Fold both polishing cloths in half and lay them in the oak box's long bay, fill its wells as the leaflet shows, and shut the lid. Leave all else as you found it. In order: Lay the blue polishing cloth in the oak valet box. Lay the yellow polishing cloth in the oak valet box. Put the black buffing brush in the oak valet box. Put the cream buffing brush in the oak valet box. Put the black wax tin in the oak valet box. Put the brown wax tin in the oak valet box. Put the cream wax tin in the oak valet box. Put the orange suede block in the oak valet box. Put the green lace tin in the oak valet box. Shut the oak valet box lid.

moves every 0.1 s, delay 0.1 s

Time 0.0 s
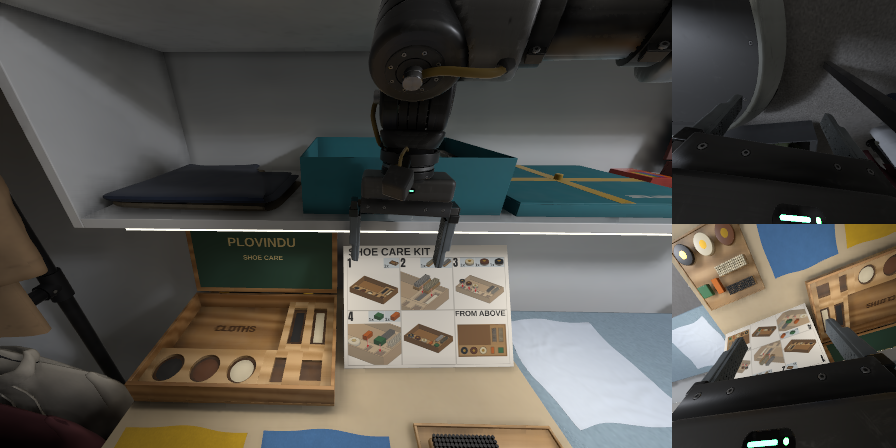C525 R522551326500600500401500515110e568486283 L432782242502600509407498535110e427651222 E508526

hold
E501511
E502536
E505567
E506589
E506591
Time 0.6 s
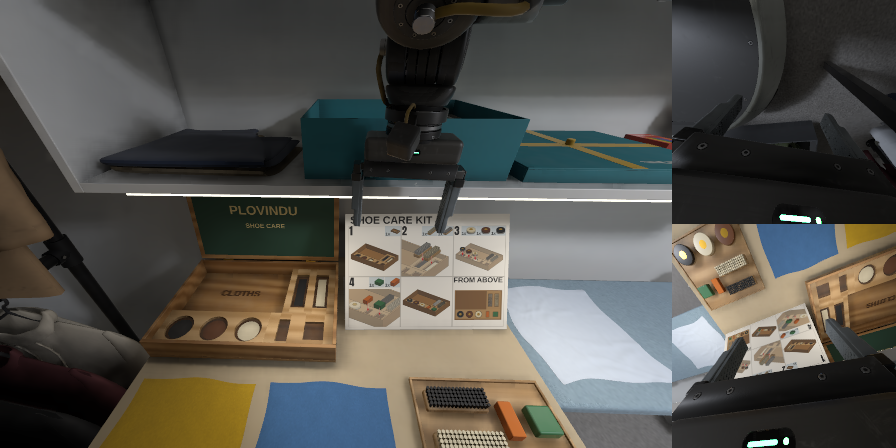C535 R523547327500600500401500516110e569483283 L433779244502600509407498537110e427648224 E509535

E505569
hold
hold
hold
hold
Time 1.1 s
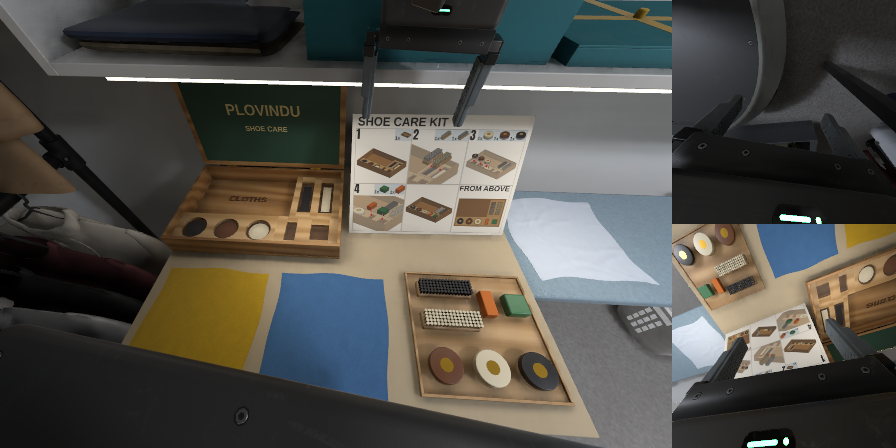C551 R526541330500600500402500518110e570477285 L433773249502600509408498539110e427642229 E510552

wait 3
B500500503
B498500510
B497500520
B495500531
B494500540
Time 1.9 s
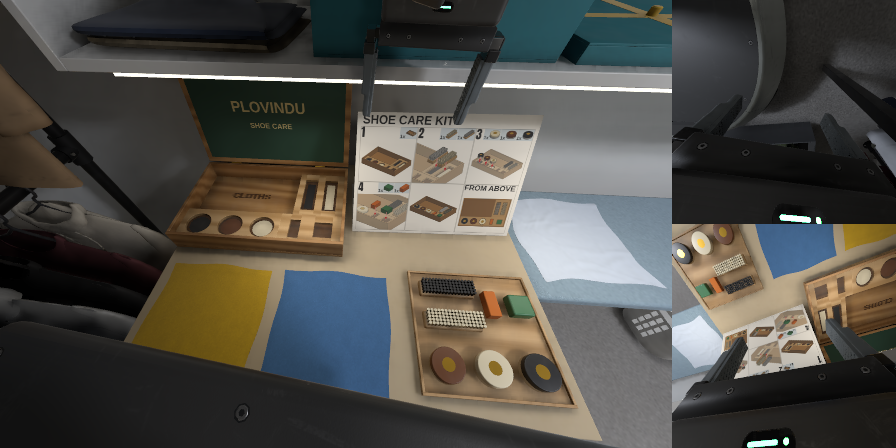C552 R526541330500600500402500518110e570477285 L433773249502600509408498539110e426642229 E510552

R498500500 B492500549
B491500558
B490499566
B489499571
B488499575
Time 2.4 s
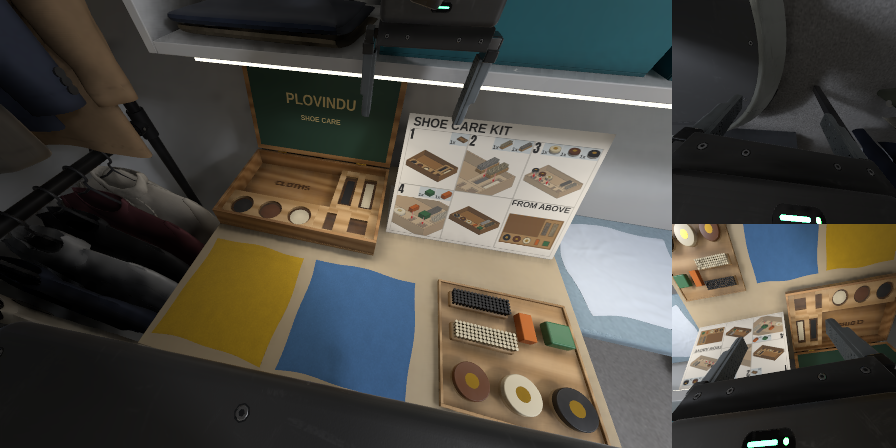C551 R525541330500600500402500518110e570477285 L433773249502600509408498539110e427642229 E510552

B488499580
B488499582
B487499583
R499500500 B487499583
B487499582
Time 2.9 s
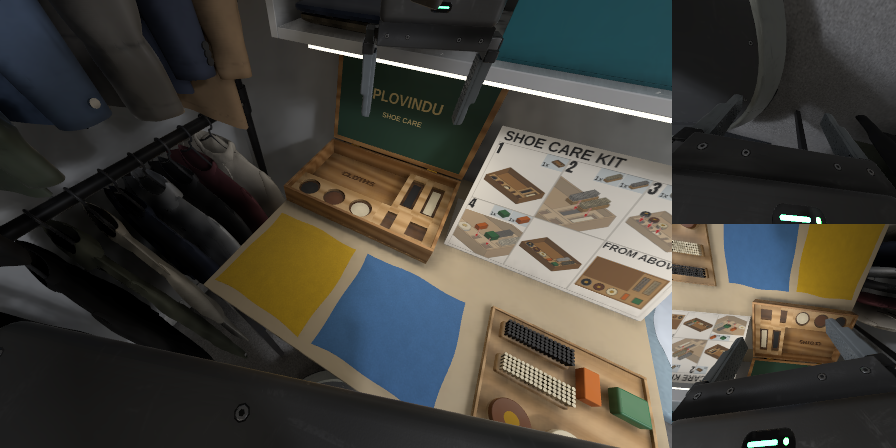C552 R525541330500600500402500518110e570477285 L433773249502600509408498539110e427642229 E510552

B487499580
B488499575
B489499570
R502500500 B490499564
B491499556
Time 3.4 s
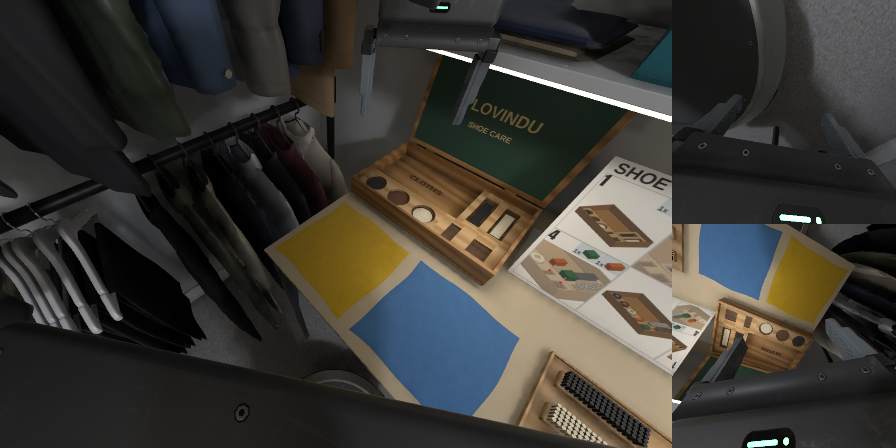C551 R525541330500600500402500518110e570477286 L433773250502600509408499539110e427642229 E510552

B493499548
B494499539
R501500500 B496500529
B497500519
R502500500 B498500509
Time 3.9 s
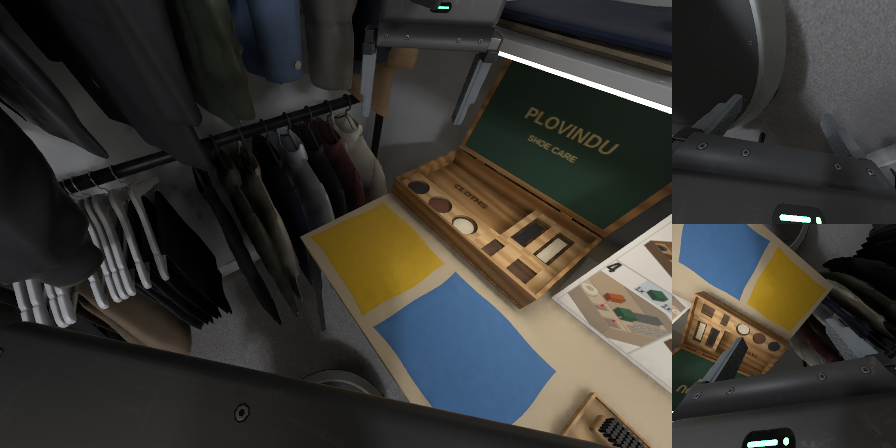C551 R525541330500600500402500518110e570477286 L433773250502600509408499539110e427642229 E510552

R502500500 B494500499
B483500487
B469500476
B455501466
R500497492 B446502458
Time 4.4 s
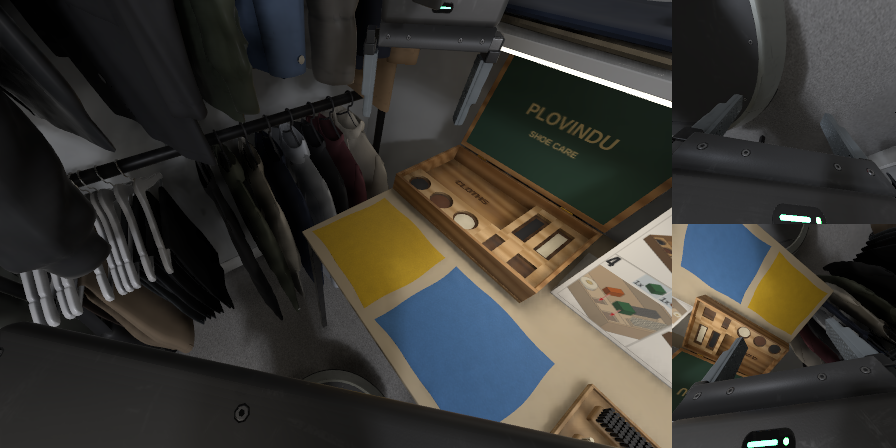C552 R526542330500600499402500518110e570476283 L433773248502600508408499539110e427642227 E510552

B439502454
R501499499 B438503455
B440502456
R499500501 B446502461
B455501468
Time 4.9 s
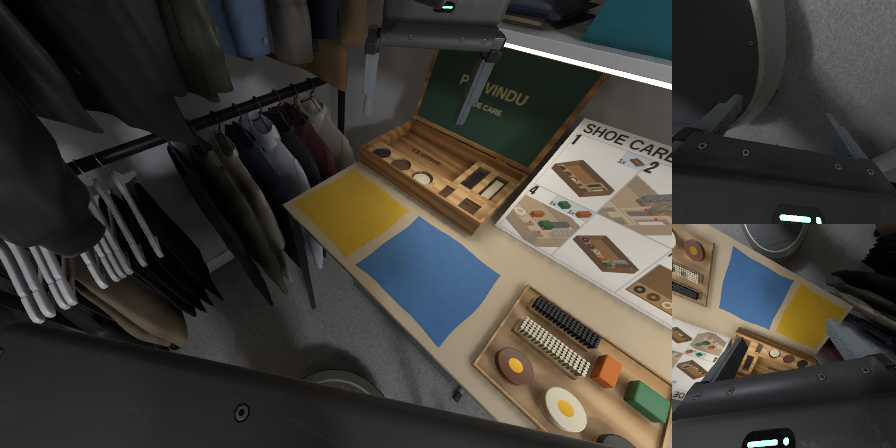C551 R526541330500600500402500518110e570477286 L433773250502600509408498539110e426642230 E510552

B467501476
B482500487
R499502506
hold
hold
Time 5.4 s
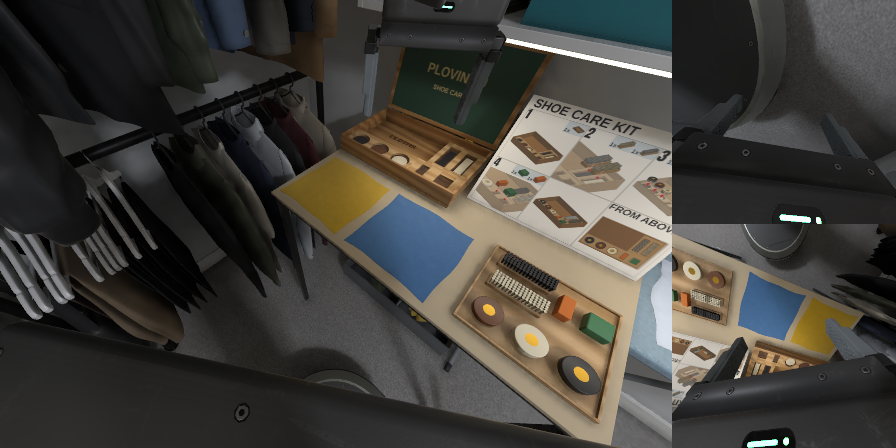C551 R526541330500600501402500518110e570477286 L433773250502600509408498539110e427642230 E510552

hold
hold
R501499498
hold
hold
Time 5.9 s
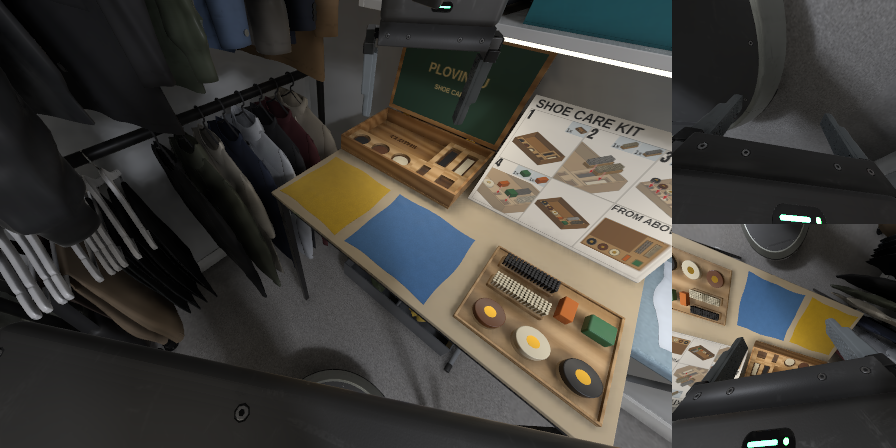C551 R526541330500600500402500518110e570477286 L433773250502600509408498539110e427642230 E510552

hold
hold
R502505495501496501496e509499498 L499496511502507497497
R503511492501492501493e516498495 L498491524504515493494
R505514490501490501500e520498494 L500482540507525488500
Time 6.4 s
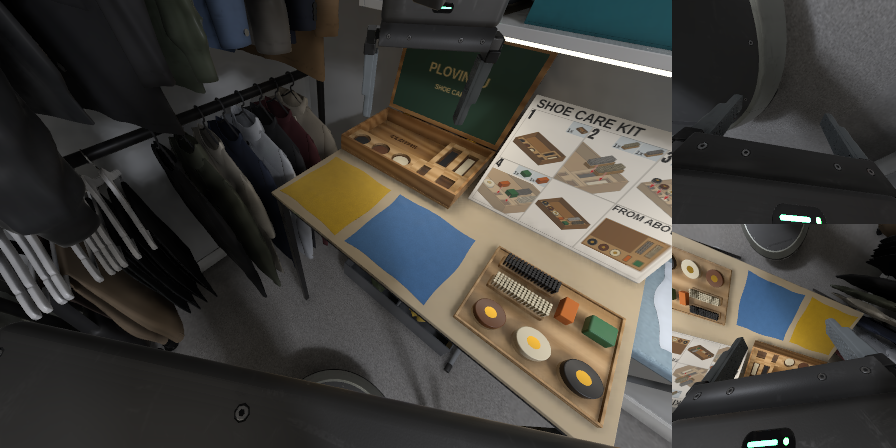C551 R526542330500600500401500517109e571476285 L433772251504599510409499541110e426642229 E510552

R505515489501490502495e521500497 L508473548508532485500
R504516489501489502500 L519464552509536484496
R504518488501488502496 L529457549509538484493
R506518489501487502500 L537452541509538484500
R506519488501487502496 L541449534508537485497
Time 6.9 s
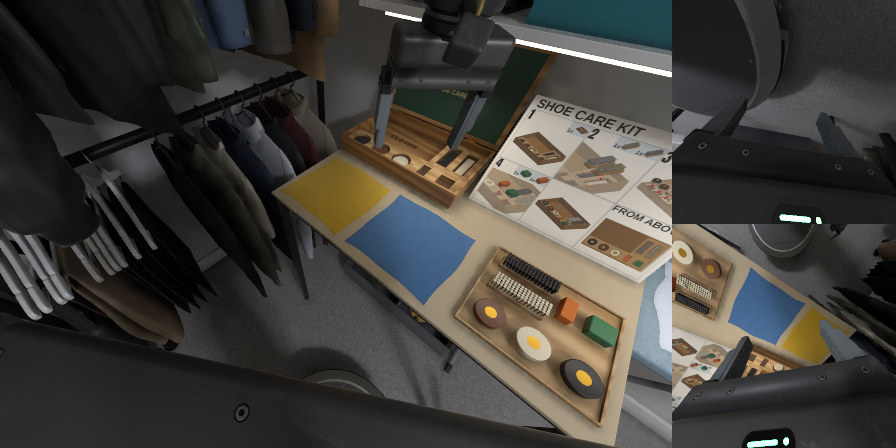C551 R528550324497600502400497498094e582477284 L439758273532594513443508581097e406638234 E510552

R505518488502488502500 L544448526507536487500
R504519488502488501495 L545447519507535488496
R505519489502488501500 L546445512508536489500
R504520490501487501496 L546443507508536491497
R504519490501488502500 L544443502509536493500
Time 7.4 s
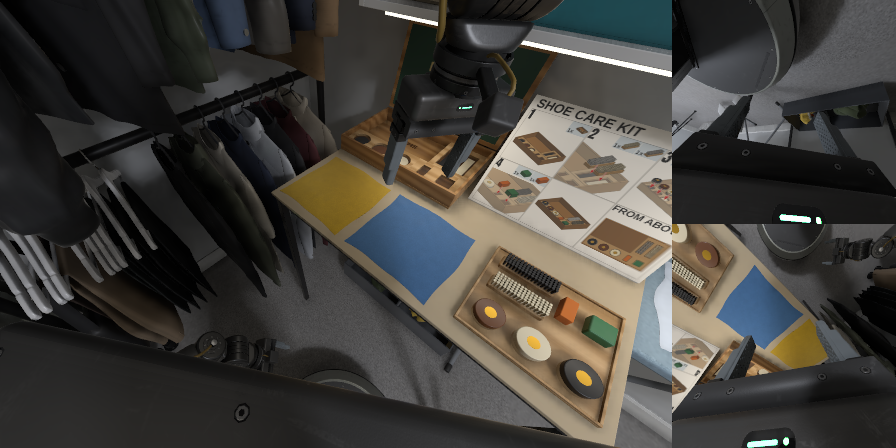C551 R530559319494600504403495477085e591482286 L460733285554584497502502600090e395635247 E510552

R504520490502488502496 L542442498509535494497
R505520490502488501500e512508502 L540442495511535496500
R505520491502487501495e510507503 L538441494514534497497
R504520491502488501500e509509504 L536441494517533498500
R503521491502488501496e510511506 L535440497519531498496e516498541
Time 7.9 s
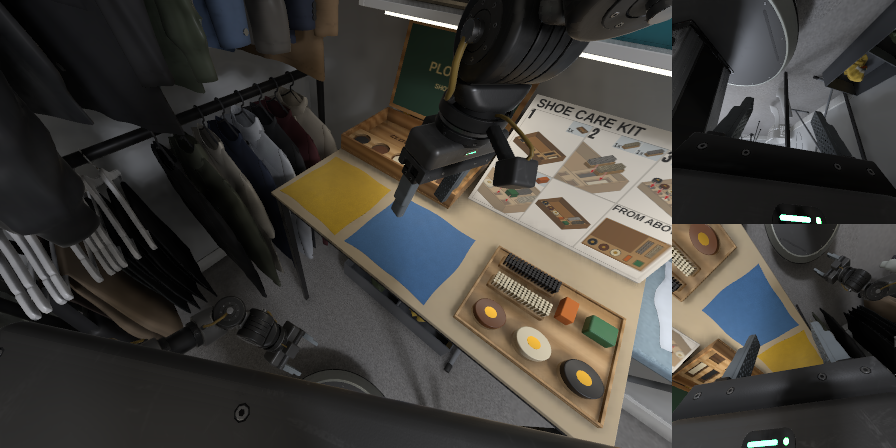C551 R532569314491599506410494456072e597486288 L480704283553582480557483581081e394633262 E510552

R503522492502488501500e508512506 L536440500521527497500e515492555
R503521492502488501495 L536439503522524496497e515482568
R503522493503488501500 L536439505522520494500e519475574
R503522493503488501496 L537438507521517492497e527472572
R503522493503488501500 L538440509516513491500e535469569
